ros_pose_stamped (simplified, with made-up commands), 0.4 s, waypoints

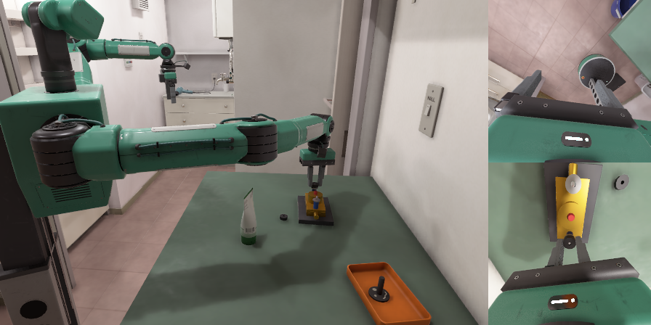R 787 -128 1096, 0 0 -100, -95 30 0, 24. L 418 525 1319, 0 0 -100, 0 -100 0, 110. Base. Camera 189 -931 1546, 35 86 -36, 92 -38 -1
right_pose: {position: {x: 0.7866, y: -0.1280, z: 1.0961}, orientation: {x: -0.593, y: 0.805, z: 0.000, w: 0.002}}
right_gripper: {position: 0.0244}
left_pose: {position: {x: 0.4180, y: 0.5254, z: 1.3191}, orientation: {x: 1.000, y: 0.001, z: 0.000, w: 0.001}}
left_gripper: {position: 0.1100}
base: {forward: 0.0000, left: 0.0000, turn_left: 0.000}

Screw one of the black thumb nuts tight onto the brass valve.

right_pose: {position: {x: 0.7868, y: -0.1284, z: 1.0959}, orientation: {x: -0.408, y: 0.913, z: -0.001, w: -0.001}}
right_gripper: {position: 0.0344}
left_pose: {position: {x: 0.4184, y: 0.5253, z: 1.3186}, orientation: {x: 1.000, y: 0.001, z: 0.000, w: 0.000}}
base: {forward: 0.0000, left: 0.0000, turn_left: -0.001}
